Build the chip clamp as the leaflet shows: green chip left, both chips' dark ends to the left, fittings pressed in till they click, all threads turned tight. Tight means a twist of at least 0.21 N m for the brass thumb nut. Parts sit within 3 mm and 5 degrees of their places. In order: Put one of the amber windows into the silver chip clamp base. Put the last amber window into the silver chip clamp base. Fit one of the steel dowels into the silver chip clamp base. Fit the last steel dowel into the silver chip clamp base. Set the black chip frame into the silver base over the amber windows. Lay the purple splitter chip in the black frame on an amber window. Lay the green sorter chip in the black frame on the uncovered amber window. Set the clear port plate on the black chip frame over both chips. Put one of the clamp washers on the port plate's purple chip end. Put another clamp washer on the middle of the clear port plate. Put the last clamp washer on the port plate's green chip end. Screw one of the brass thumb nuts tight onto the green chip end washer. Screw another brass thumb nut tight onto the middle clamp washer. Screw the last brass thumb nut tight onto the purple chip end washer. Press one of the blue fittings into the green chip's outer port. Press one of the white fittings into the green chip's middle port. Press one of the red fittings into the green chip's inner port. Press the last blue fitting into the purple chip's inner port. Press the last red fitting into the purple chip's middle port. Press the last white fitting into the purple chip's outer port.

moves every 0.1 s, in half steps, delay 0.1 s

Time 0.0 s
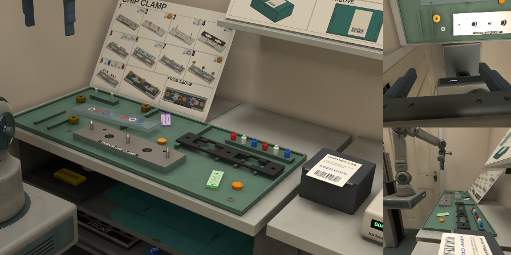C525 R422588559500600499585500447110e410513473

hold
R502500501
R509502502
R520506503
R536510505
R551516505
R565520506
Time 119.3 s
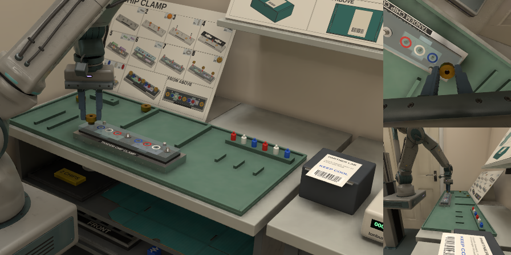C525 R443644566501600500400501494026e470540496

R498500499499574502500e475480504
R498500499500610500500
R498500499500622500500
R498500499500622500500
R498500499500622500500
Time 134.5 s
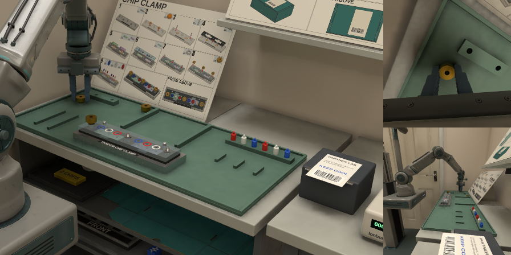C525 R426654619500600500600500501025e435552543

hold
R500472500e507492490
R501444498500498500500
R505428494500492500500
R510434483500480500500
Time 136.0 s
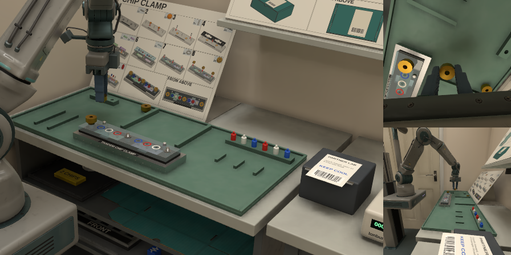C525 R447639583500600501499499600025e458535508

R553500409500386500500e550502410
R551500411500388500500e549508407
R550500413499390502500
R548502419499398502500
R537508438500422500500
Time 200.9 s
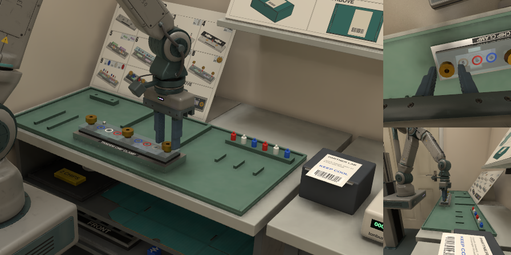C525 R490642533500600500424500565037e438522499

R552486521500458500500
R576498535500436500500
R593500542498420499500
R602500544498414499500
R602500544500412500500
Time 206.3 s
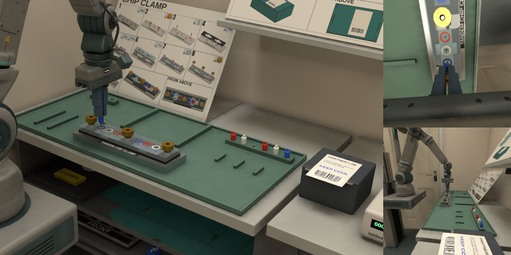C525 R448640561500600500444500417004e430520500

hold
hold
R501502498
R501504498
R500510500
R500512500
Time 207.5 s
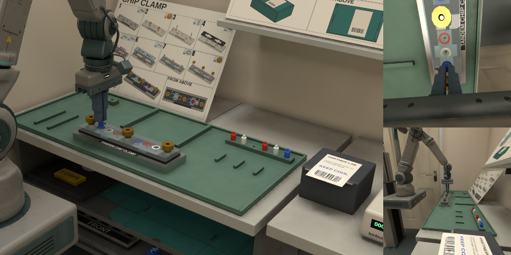C525 R448643561500600500444500417004e431521502

R500524500499500502500
R501530498
hold
hold
R501520498
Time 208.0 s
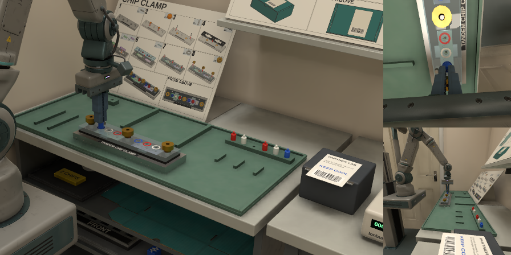C525 R448643561500600501444500417004e431521503

R501512498
R501504498
R501496498
R501494498
hold
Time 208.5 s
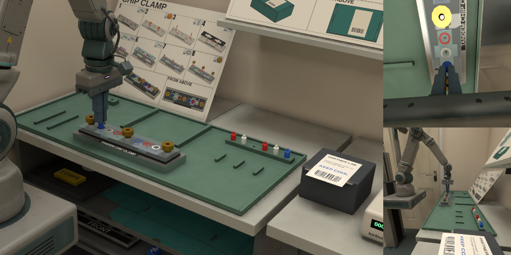C525 R448643561499600500444500417004e431521502

hold
R500494500500500500511
hold
hold
hold
hold
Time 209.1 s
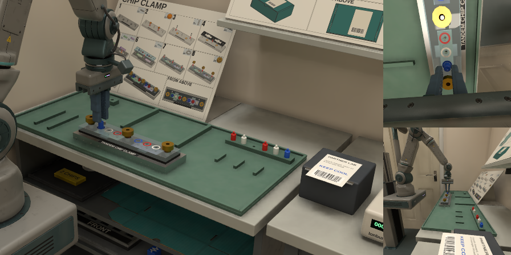C525 R449643561499600500444500417015e431521502

hold
R503484500
R508470499498500499503
R530474497
R556488499
R583498499
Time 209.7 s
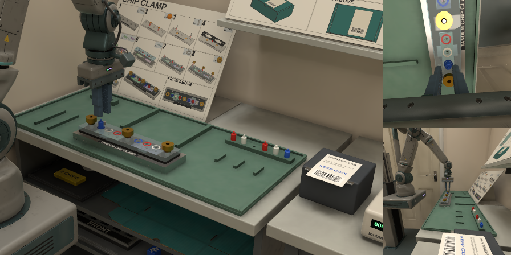C525 R451638561500600500444500417018e430520500

R597500497
R604500498
R607500497
R607500500501500498500e556524505
R607502497
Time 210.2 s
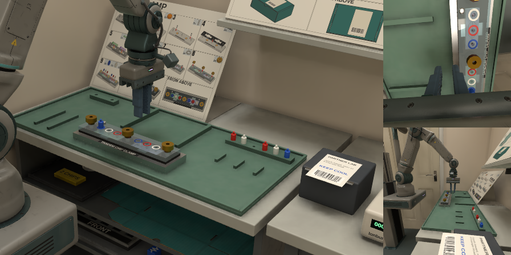C525 R476638561499600499444499417018e441524502

R607502497
R607500497
R607500500
R608500499
R607500497
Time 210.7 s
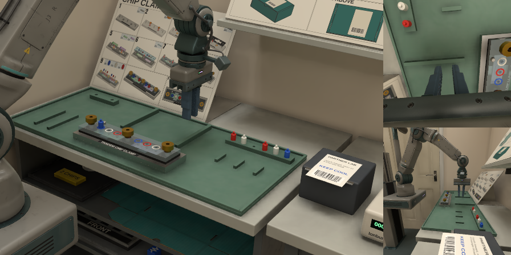C525 R502638560500600500444500417018e456532504

R604500498
R596504499
R583510499
R557522500
R531532498
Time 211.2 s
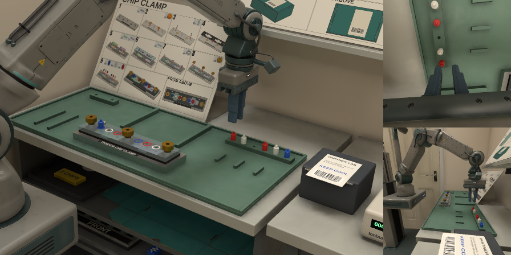C525 R529638560499600500444500417018e470545507

R513526500
R504512501
R499504502
hold
hold
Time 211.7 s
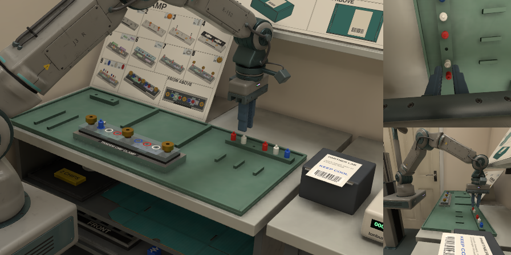C525 R535644560500600500444500417018e473549508

hold
R498510499
R498520499e508508496
R498526499
R500522500500502500500
hold
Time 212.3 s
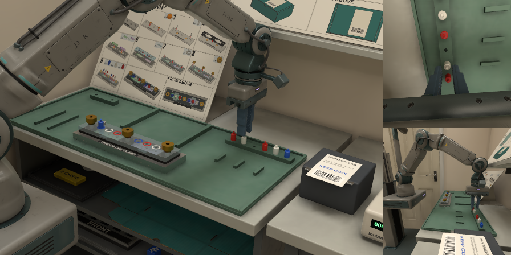C525 R535647560500600500444500417018e475550508

R500504500
hold
R500500500500500500482
hold
hold
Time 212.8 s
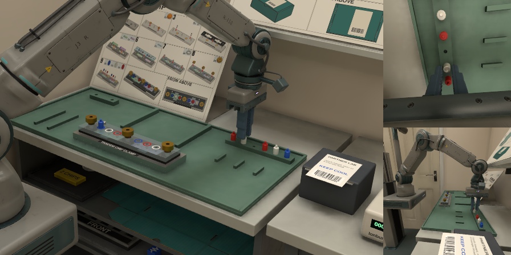C525 R535649560500600500443500418004e475551508

hold
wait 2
R500476500
R500448500
R496428499
R490428500
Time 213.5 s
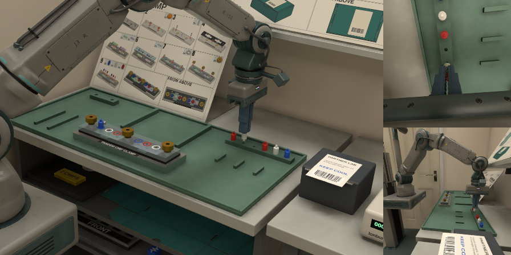C525 R535644560500600500443500418003e473549508

R473444500
R451468499
R424486498
R405496497
R395500497
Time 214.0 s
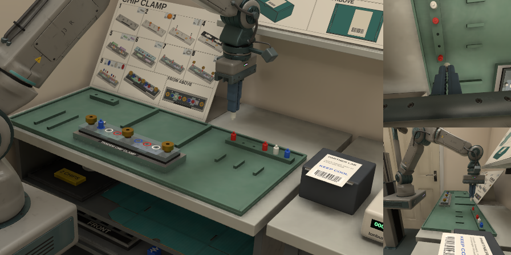C525 R527632559500600500443500418003e464539505

R394500495
R395500497e447460481
R395498497
R394498498
R394500498
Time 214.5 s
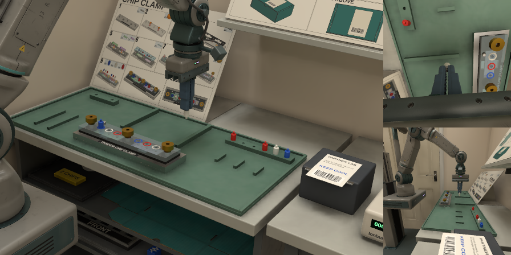C525 R497632558500600500443500418003e449527500

R394500498
R395500497
R395498497
R400500497502498501500
R417510498
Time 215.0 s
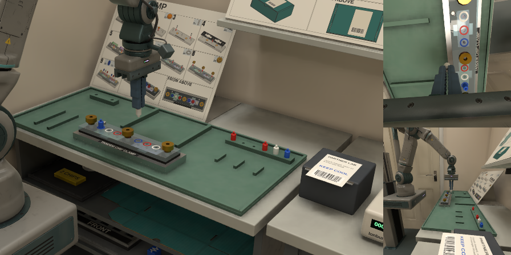C525 R471632558501600500443500418003e434520496

R438522499
R466534499
R483540500
R496532499
R498516499
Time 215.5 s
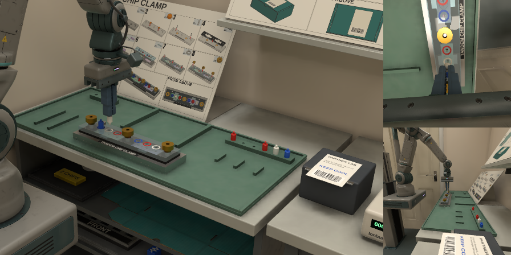C525 R454638557500600500444500417003e430519497

hold
hold
R502500501
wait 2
R500502500
R499504502
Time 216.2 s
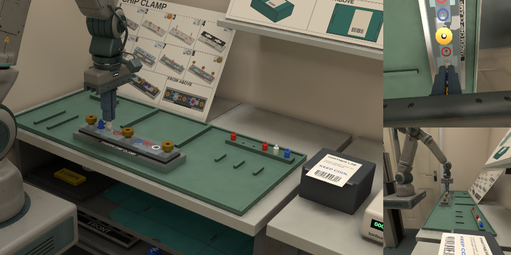C525 R454640557500600500444500417003e431520499

R500510500
R500514500
R500510500
hold
R500502500500500500500
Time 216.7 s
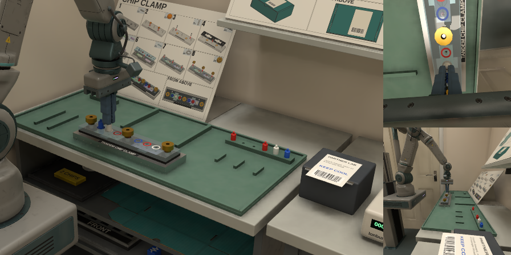C525 R454642558500600500444500417003e432520500

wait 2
R500510500
R500520500
R500528500
R500532500
R501532498
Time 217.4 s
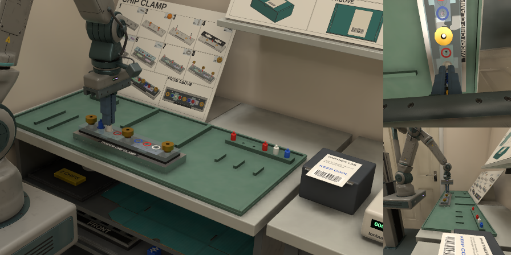C525 R454643558500600501444501417003e432521501

hold
hold
R500522500
R500512500
R500504500
R501496498
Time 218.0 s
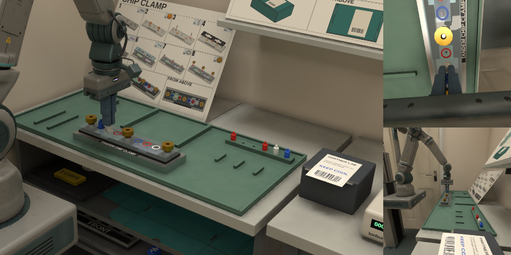C525 R454643558500600500444500417003e432521501

hold
R500494500
hold
hold
R500494500500500500512
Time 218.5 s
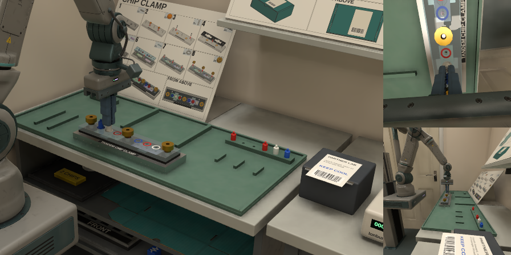C525 R454643558500600500444500417003e432521501

hold
hold
hold
hold
hold
R503484500
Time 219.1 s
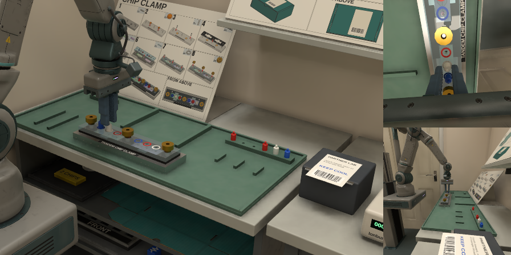C525 R454643558500600500444500417015e432520500

R510470500
R530474503e510498487
R554490505
R582500507
R597500507
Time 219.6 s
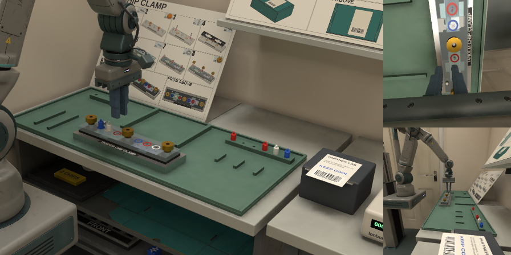C525 R460638558500600500444500417015e434520498

R606500509
R608500509
R607502507
R607500507
R606500509
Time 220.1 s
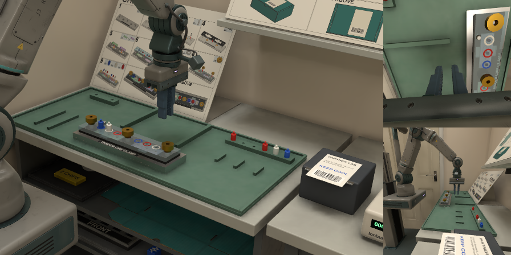C525 R487638560499600500444500417015e447527502

R607500510e560540513
R607502510e562544511
R606502509e558548513
R596504509e552548514
R582508507e548546513
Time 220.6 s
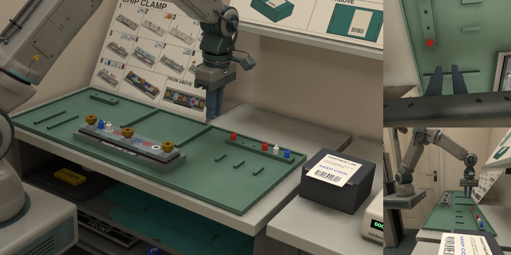C525 R516638563499600500444500417015e463538506

R558522503500502497500e536540512
R530532503
R510526503
R504512501
R500504500
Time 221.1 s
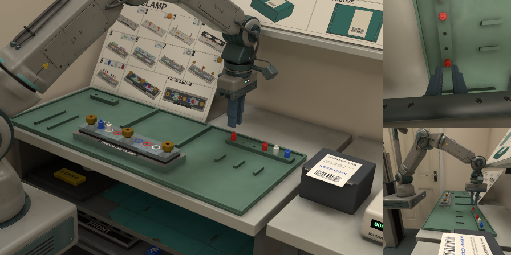C525 R529644564500600500443500418015e471547509

hold
hold
hold
R500510500
R498520499
R498524499
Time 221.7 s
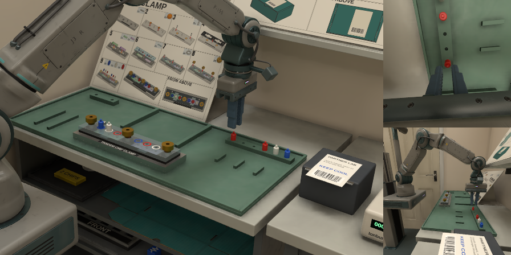C525 R529644564500600500443500418015e471548509

R500520500
R500512500
hold
hold
R500500500500500500485
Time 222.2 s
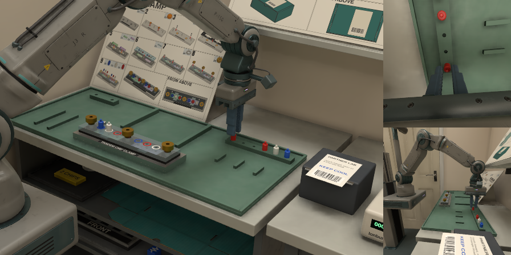C525 R529649564500600500443500418015e472549510

hold
hold
hold
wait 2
R500474500
R499448502
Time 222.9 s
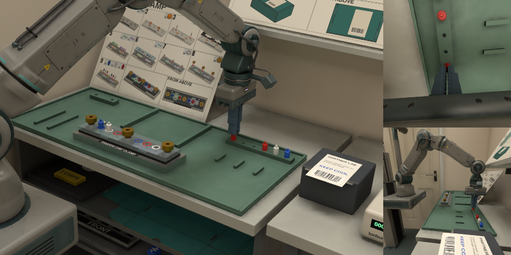C525 R529649564500600500443500418003e472549510

R496428499
R491428498
R471446496
R448470493
R423488490
